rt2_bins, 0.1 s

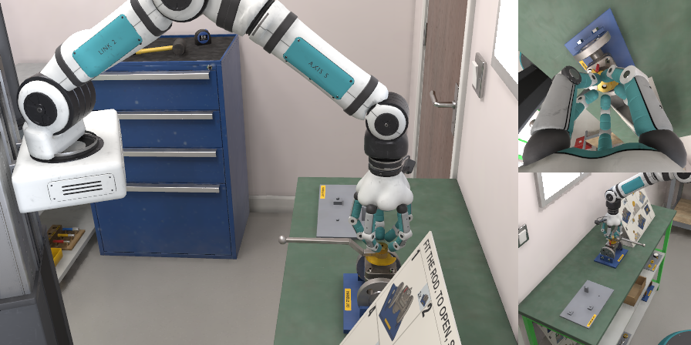R 624 -289 1006, 0 0 -100, -28 -96 0, 28, tips 0 -22 145, 15 -17 145, 18 15 145, -11 18 144, -21 -2 143. Camera 198 -1186 1640, 19 88 -44, 97 -24 -5

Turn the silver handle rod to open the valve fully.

0 125 126 135 127 127 127 210 128 129 128 128 132 129 126 128 128 129 127 128 129 127 129
